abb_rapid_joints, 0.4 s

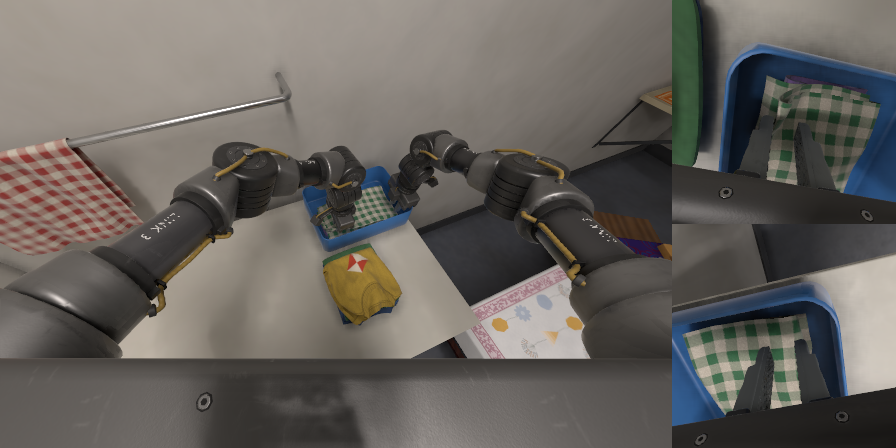R joints 70 15 -91 46 -62 -11 6, 661 -206 76, 16 6 -98, -91 -37 -18, 22. L joints 74 -11 -111 48 -66 -10 85, 579 -6 76, 16 7 -98, 91 37 18, 22. Torso joints 855. Base. Head 0 56. Camera 121 0 759, 56 0 -83, 0 -100 0
T_ROB_R: MoveAbsJ [69.9,15.3,-90.7,46.2,-61.9,-11.1,5.5], vmax, fine, tool0;
T_ROB_R: g_MoveTo 21.7;
T_ROB_L: MoveAbsJ [74.3,-11.5,-111.1,48.2,-65.5,-10.2,84.9], vmax, fine, tool0;
T_ROB_L: g_MoveTo 21.5;
Set_torso [855.0];
Set_base [0.0,0.0,0.0];
Set_head [0.0,56.0];

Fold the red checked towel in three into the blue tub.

T_ROB_R: MoveAbsJ [73.1,16.8,-88.9,50.7,-67.1,-11.8,8.4], vmax, fine, tool0;
T_ROB_L: MoveAbsJ [78.0,-9.7,-107.9,53.1,-70.1,-9.6,87.0], vmax, fine, tool0;
Set_base [-0.1,0.0,0.0];
